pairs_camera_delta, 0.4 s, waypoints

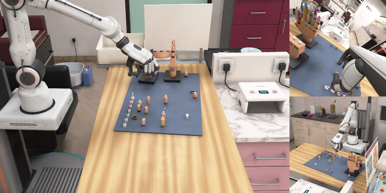R -9 -90 1549, 5 86 51, 99 4 -15, 23, tips 24 36 155, 24 98 156, 8 62 106, -14 57 94, -31 55 85. Base. Camera 823, -2 -86 -50

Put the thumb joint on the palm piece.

position x=-13 y=+76 z=-61 rotation rx=+0.2 ry=-3.9 rz=-1.2 grip=+1 thumb thumb_x=+0 thumb_y=+0 thumb_z=+0 index index_x=+0 index_y=+0 index_z=+0 middle middle_x=+0 middle_y=+0 middle_z=+0 little little_x=+0 little_y=+0 little_z=+0 | base forward=+0 left=+0 turn_left=+0.0
